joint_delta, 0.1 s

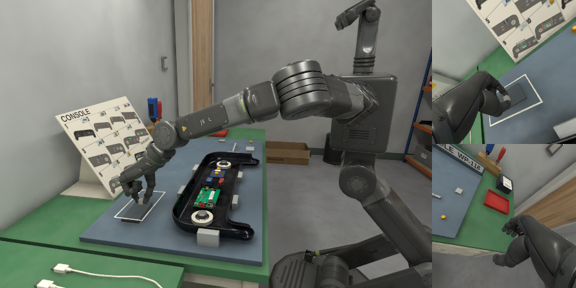R joints 85 79 -68 128 -111 78 -129, 419 -311 168, 0 0 -100, 100 -1 0, 60, tips 15 9 125, 21 84 126, 4 84 125, -12 84 122, -28 87 109. L joints -46 111 22 75 100 -31 19, 513 597 59, 0 0 -100, -96 -29 0, 2, tips 15 -34 124, 17 -57 126, 6 -44 65, -10 -41 57, -22 -40 52. Torso joints 273. Base. Camera 52 1052 428, 43 -85 -32, -89 -45 1

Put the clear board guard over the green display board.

R500500500500500500500499t500500500m500500500r500500500l500500500 L667443417628360430612499t502484495i502516493m500499498r500500500l500500499 B500500500
